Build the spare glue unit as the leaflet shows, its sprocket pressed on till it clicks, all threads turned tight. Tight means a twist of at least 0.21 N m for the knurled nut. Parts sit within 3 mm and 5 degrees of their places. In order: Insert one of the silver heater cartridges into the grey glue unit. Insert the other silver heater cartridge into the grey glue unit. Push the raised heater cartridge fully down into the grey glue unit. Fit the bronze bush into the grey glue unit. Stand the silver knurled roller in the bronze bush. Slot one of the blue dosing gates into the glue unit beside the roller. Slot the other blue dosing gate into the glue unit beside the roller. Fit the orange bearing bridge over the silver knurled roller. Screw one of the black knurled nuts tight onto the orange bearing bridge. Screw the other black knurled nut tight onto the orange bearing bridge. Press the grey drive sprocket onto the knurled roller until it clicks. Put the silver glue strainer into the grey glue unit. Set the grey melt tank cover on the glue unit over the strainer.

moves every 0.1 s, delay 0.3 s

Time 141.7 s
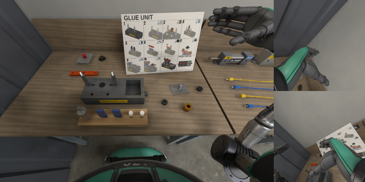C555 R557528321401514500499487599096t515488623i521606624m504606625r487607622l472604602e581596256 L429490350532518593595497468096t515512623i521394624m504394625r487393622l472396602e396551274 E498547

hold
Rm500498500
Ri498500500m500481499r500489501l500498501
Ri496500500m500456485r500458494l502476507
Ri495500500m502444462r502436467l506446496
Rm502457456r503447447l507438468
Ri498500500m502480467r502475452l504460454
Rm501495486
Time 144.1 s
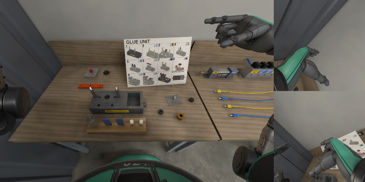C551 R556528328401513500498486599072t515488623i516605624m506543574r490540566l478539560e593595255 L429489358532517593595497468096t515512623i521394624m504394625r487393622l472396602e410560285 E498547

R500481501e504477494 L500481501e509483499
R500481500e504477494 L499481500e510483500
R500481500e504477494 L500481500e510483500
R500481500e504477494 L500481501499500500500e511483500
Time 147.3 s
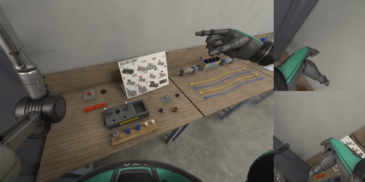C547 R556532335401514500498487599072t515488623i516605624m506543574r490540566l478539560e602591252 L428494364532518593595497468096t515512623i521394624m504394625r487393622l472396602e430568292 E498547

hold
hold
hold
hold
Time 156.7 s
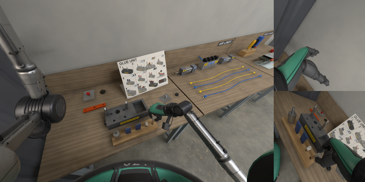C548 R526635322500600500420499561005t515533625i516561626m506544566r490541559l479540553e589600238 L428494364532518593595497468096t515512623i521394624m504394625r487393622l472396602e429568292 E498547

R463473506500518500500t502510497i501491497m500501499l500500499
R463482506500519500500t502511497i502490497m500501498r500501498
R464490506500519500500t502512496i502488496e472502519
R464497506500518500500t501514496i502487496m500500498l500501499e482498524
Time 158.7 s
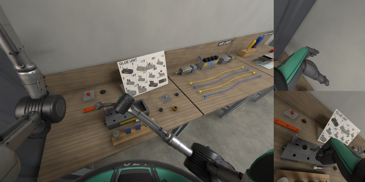C548 R482622328499600501486499599000t515540624i517551625m506544573r490540565l479539559e558601264 L428494364532518593595497468096t515512623i521394624m504394625r487393622l472396602e429568292 E498547

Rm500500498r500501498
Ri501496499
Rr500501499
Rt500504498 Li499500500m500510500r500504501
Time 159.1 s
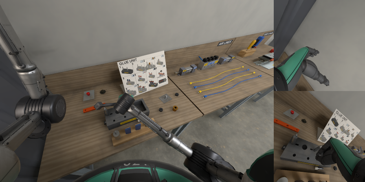C547 R482622328499600501485499599000t515540624i517551625m506544570r490540562l479539556e557601264 L428494364532518593595497468096t515512623i521394624m504394625r487393622l472396602e429568292 E498547

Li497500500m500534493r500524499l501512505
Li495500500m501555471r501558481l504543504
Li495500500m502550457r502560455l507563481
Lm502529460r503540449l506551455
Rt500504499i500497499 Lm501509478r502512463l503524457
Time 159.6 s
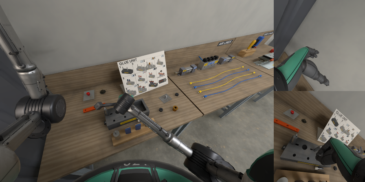C547 R482622328499600501485499599000t515540624i517551625m506544569r490541561l479540555e557601264 L428494364532518593595497468086t515512623i518395624m504428618r487420620l473411608e429568292 E498547

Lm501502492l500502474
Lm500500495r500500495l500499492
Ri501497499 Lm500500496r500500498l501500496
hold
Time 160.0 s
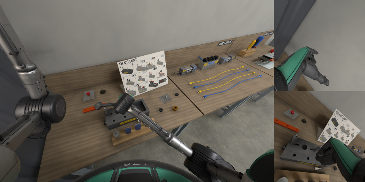C547 R482622328499600501485499599000t515539624i517551625m506544569r490541561l479540555e557601264 L428494364532518593595497468072t515512623i515395624m506456579r490460570l479462565e429568292 E498547

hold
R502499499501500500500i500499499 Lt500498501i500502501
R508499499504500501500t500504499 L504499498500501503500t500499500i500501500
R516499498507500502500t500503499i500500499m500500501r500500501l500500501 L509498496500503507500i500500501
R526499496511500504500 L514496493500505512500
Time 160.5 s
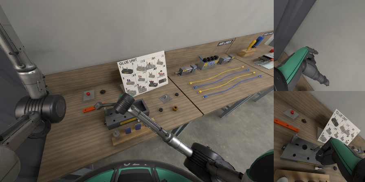C547 R482622328499600501485499599000t515539624i518550625m506544569r490541561l479540555e557601264 L428494364532518593595497468072t515512623i515395624m506456574r490460566l479461560e429568292 E498547

R533499495515500505500i500501500m500500502 L516495492500506515500
R537499495517500505500r500500501l501499501 L519495491500507516500
R539499495518500505500 L520495490500507516500i500499500
R542499495518500504500e554485470 L519495491500507517500
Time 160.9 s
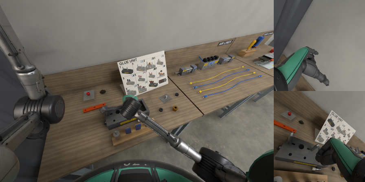C548 R489622328495599511486489598000t515538624i517549625m506544569r490541562l478540556e567603259 L432494363534521592593506464070t515511623i515396624m506456574r490460566l479461560e428568291 E498547

R545499495518500503500e552479470 L519495491500507517500
R548499495517501502500e549474469 L519495491500507517500
R550499494516501501500e545470471 L520495491500508517500
R552498494514501499500t500504498 L520495491500508517500
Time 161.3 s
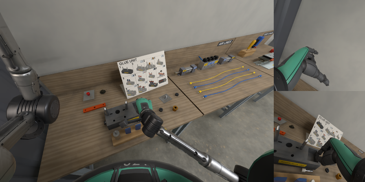C547 R508621327487591539488459591000t515538624i517549625m506544571r490541563l479539557e595597243 L441492359536532588583531454071t515511623i515394624m506456574r490460566l479461560e423566291 E498547

R554499495513502497500 L520496491500508517500
R554498496511503495500 L520496491501509516500
R553498496509503493500i501500500m500500499r500500499l500501499e529460493 L520496491501509515500
R549497497507503493500m500500498r500500498 L519497492500510515500
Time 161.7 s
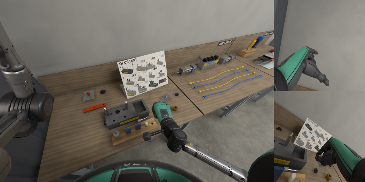C547 R527620326487581557490442581000t515538624i517549625m506544571r490541563l479539557e609586235 L449490355536541584569548446071t515511623i515395624m506456574r490460566l479461560e421564291 E498547

R544498498505503493500l500501499 L519498492500511515500e493491500
R534499499503503494500l500500499 L519499492500511515500
R524499500502503495500 L519498491501512514500
R513500500 L519499491501513514500
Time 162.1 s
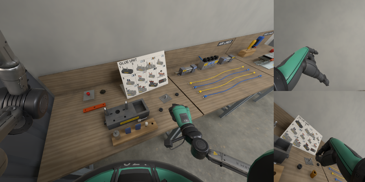C547 R550618325495573568487432572000t515538624i518549625m506544570r490541562l479540556e622569231 L458489351537549579548563439071t515511623i515395624m506456574r490460566l479461560e419560292 E498547

R505499500501501499500 L519499491500512514500
L520499491500512513500
Ri500501500 L520499491500513513500
L520500492500513514500
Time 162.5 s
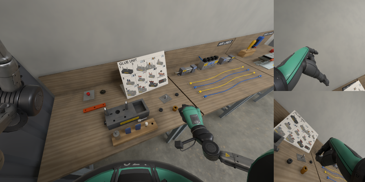C547 R561618325501571570484431570000t515538624i518549625m506544569r490541561l478540555e627560233 L468489347538558572518572433071t515511623i515395624m506456574r490460566l479461560e417556293 E498547

L519502492500512513500
L518507492501512512500
L517514492501511511500
L515521493500510510500
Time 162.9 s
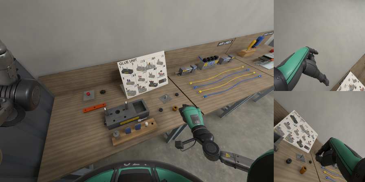C547 R561618325502571571485430570000t515538624i518549625m506544569r490541561l478540555e627560232 L475490344538565565494572431071t515511623i515395624m506456574r490460566l479461560e417552294 E498547

L514527494500510508500
L513534495500510507500
L511541495500509506500
L510546495500508505500
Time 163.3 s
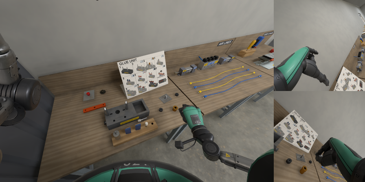C547 R561618325502571571485430570000t515538624i518549625m507544569r490541561l478540555e627560232 L484497340537572559468569435071t515511623i515395624m506456574r490460566l479461560e417555293 E498547

L510550496500508505500
L509551496500508505500
L509551496500508504500
L510552496500508504500
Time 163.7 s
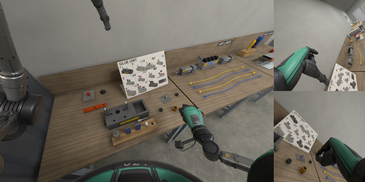C547 R561618325502571571485430570000t515538624i518549625m506544569r490541561l478540555e627560232 L489516337538575554454566441071t515511623i515395624m506456574r490460566l479461560e414569285 E498547

L510552496500508505500
L509551496500508505500
Rt500503499 L509551496500508504500
L509552496500508504500
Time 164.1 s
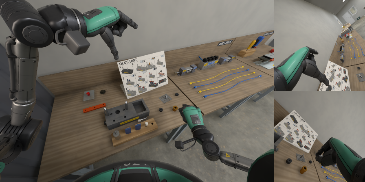C547 R561618325502571571485430570000t515538624i518549625m506544569r490541561l478540555e627560232 L492536336539577550444563446071t515511623i515395624m506456574r490460566l479461560e411579275 E498547

L510552495499508505500
Ri500502500 L510551496499508505500e497510479
Ri500502500 L510551496500508504500
Ri500502500 L510551496500508504500
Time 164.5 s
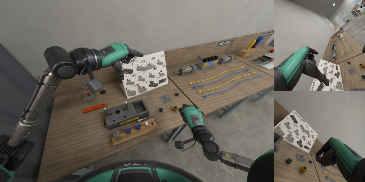C547 R561618325502571571485430570000t515538624i518549625m506544569r490541561l478540555e627560232 L497561334539580545433559455071t515511623i515395624m506456574r490460566l479461560e407587260 E498547

Ri500502500 L509551496500507505500
Ri500502500 L509551496500507504500
Ri500502500 L509552496500508504500
Ri500502500 L509551496500508504500
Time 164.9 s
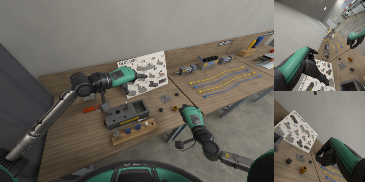C547 R561618325502571571485430570000t515538624i518549625m506544569r490541561l478540555e627560232 L501581332539582541425555462071t515511623i515395624m506456574r490460566l479461560e406589254 E498547

Ri500502500 L510551496500508504500
Ri500502500 L510551496500508504500
Ri500502500 L509550496500508505500
Ri500502500 L509547496501507504500
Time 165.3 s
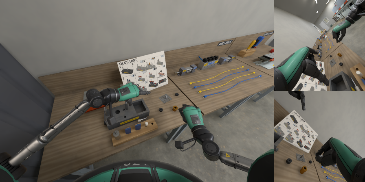C547 R561618325502571571485430570000t515538624i519549625m507544569r490541561l478540555e627560232 L505604330538585537418550471071t515511623i515395624m506456574r490460566l479461560e406590251 E498547

Ri500502500 L508541496500506503500e512507503
Ri500502500 L506532497500505503500
Ri500502500 L504522498500504502500
Ri500502500 L502510500
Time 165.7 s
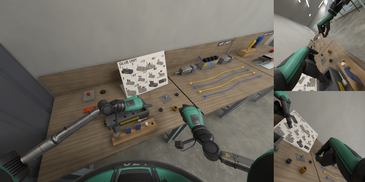C547 R561618325502571571485430570000t515538624i519549625m506544569r490541561l478540555e627560232 L510629328536587533412544481071t515511623i515395624m506456574r490460566l479461560e410592253 E498547

Ri500502500
Ri500502500 L500499500
Ri500502500
Ri500502500
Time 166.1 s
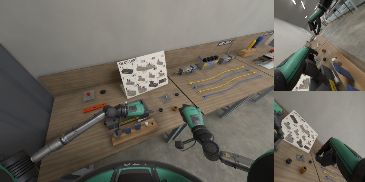C547 R561618325502571571485430570000t515538624i519549625m506544569r490541561l478540555e627560232 L511637328536588531410542485071t515511623i515395624m506456574r490460566l479461560e412593254 E498547

Ri500502500
Ri500502500
Ri500502500
hold
hold
hold
hold
hold
hold
hold
Ri500501500
hold
hold
hold
hold
hold
hold
Ri500502500
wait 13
Ri500502500
Ri500502500
Ri500502500
hold
hold
hold
hold
hold
L501508501
L502516502501500500500
L502519502
L501519502
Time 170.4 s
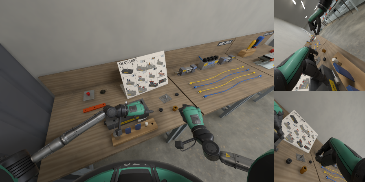C547 R561618325502571571485430570000t515538624i519549625m506544569r490541561l478540555e627560232 L511637328536588531410542485071t515511623i515395624m506456574r490460566l479461560e412593254 E498547

L501519501
Ri500502500 L501518500
L501516500
L500514500
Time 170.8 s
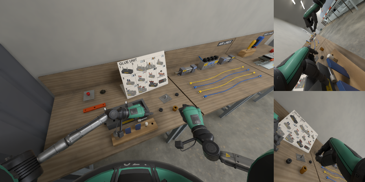C547 R561618325502571571485430570000t515538624i519549625m506544569r490541561l478540555e627560232 L512645329536588532410542485071t515511623i515395624m506456574r490460566l479461560e415595254 E498547

L500508500
L500502500
hold
hold
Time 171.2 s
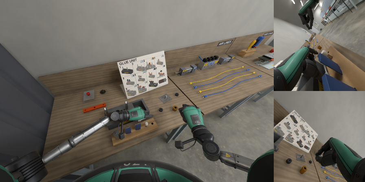C547 R561618325502571571485430570000t515538624i519549625m506544569r490541561l478540555e627560232 L512652329536588532410542485071t515511623i515395624m506456574r490460566l479461560e418597253 E498547

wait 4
L500502500
L500504500
L501505500
L502505500
L502505501
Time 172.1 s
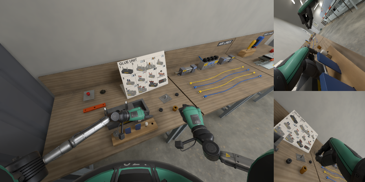C547 R561618325502571571485430570000t515538624i519549625m506544569r490541561l478540555e627560232 L512653329535588532410541485071t515511623i515395624m506456574r490460566l479461560e418597253 E498547

L502504501
L503501502
Ri500502500 L504500502
L505500502
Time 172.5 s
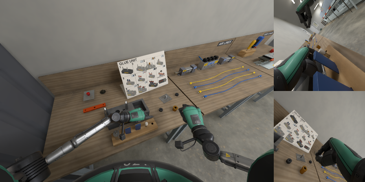C547 R561618325502571571485430570000t515538624i519549625m506544569r490541561l478540555e627560232 L513655329535588532410541485071t515511623i515395624m506456574r490460566l479461560e420597253 E498547

L506500502
L505500502
L505500502
L505500502
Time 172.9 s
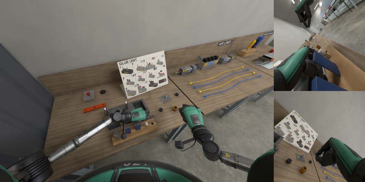C547 R561618325502571571485430570000t515538624i519549625m506544569r490541561l478540555e627560232 L515655330535588532410541485071t515511623i515395624m506456574r490460566l479461560e422598255 E498547

L505499502
L505499502
L505500502
L506500502
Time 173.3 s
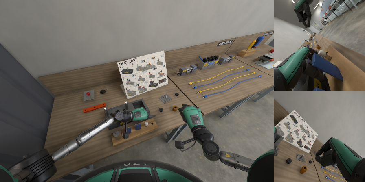C547 R561618325502571571485430570000t515538624i519549625m506544569r490541561l478540555e627560232 L517655331535588532410541485071t515511623i515395624m506456574r490460566l479461560e424598255 E498547

L506499503
L505499502
L505500502
L505500502
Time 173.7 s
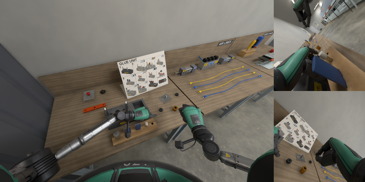C547 R561618325502571571485430570000t515538624i519549625m507544569r490541561l478540555e627560232 L519655332535588532410541485071t515511623i515395624m506456574r490460566l479461560e425598257 E498547

L505500502
L505500502
L505500502
L505499502
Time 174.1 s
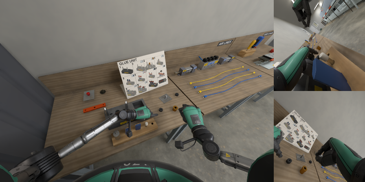C547 R561618325502571571485430570000t515538624i519549625m506544569r490541561l478540555e627560232 L521655333535588532410541485071t515511623i515395624m506456574r490460566l479461560e427598258 E498547

L506499502
L506500502
L505500502
L505500502
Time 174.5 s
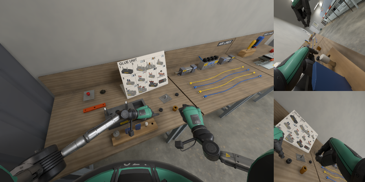C547 R561618325502571571485430570000t515538624i519549625m506544569r490541561l478540555e627560232 L524655334535588532410541485071t515511623i515395624m506456574r490460566l479461560e429598259 E498547

L505500502
L505500502
L505499502
Ri500502500 L505499503
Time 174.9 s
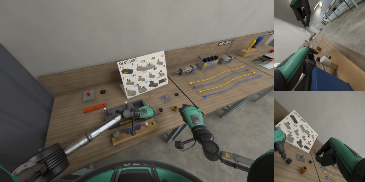C547 R561618325502571571485430570000t515538624i519549625m507544569r490541561l478540555e627560232 L526655335535588532410541485071t515511623i515395624m506456574r490460566l479461560e432599260 E498547

L505499503
L506500502
L506500502
L505500502
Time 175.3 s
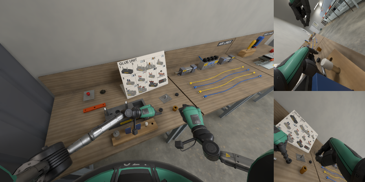C547 R561618325502571571485430570000t515538624i519549625m506544569r490541561l478540555e627560232 L528655336535588532410541485071t515511623i515395624m506456574r490460566l479461560e434598261 E498547

L505500502
L505500502
L505499502
L505499502
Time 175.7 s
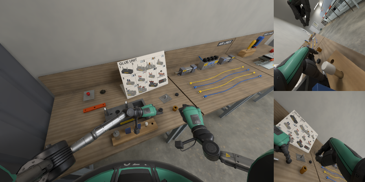C547 R561618325502571571485430570000t515538624i519549625m506544569r490541561l478540555e627560232 L531655337535588532410541485071t515511623i515395624m506456574r490460566l479461560e436598262 E498547

L505500502
L505500502
L505499502
L504499501
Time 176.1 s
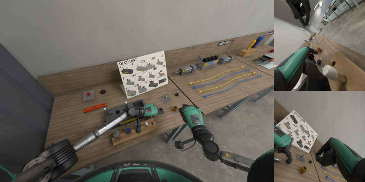C547 R561618325502571571485430570000t515538624i519549625m506544569r490541561l478540555e627560232 L533655338535588532410541485071t515511623i515395624m506456574r490460566l479461560e439598264 E498547

hold
L500500500
hold
hold
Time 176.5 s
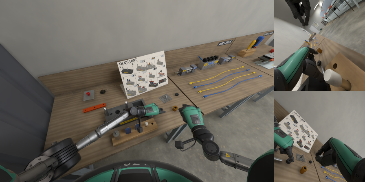C547 R561618325502571571485430570000t515538624i519549625m506544569r490541561l478540555e627560232 L535655339535588532410541485071t515511623i515395624m506456574r490460566l479461560e440598265 E498547

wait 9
Ri499501500
hold
hold
hold
hold
Ri500502500
hold
hold
hold
Ri500502500
Ri500502500
Ri500502500
Ri500502500
Ri500502500
Ri500502500
Ri500502500
Ri500502500
Ri500502500
Ri500502500
Ri500502500
Ri500502500
Ri500502500
Ri500502500
Ri500502500
Ri500502500
Ri500502500
Ri500502500
Ri500502500
Ri500502500
Ri500502500
Ri500502500
Ri500502500
Ri500502500
Ri500502500
Ri500502500
Ri500502500
Ri500502500
Rt500502498i500503500 L499498500
Rt500495500i499510502m500500502r500500502l500500502 L497493499
Rt500487500i498520502m500500504l500499504 L496486498
Rt500484500i498526502m500500505 L498477499
R498502501498500500500t500489500i498516499r500500502 L499468500
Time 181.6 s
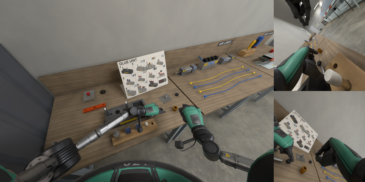C547 R561618325502571571485430570000t515537623i519550625m506544569r490541561l478540555e627560232 L534654338535588532410541485071t515511623i515395624m506456574r490460566l479461560e439598264 E498547

R495506504495499500500r500500502 L496460500501499500500
R491510508491497499500t500500501i499499499r500500502l501500501 L487459500502495500500
R487514511488495499500r500500502 L472466500503490498500
R484517513485494500500t500502501i499498500 L460474500504486497500
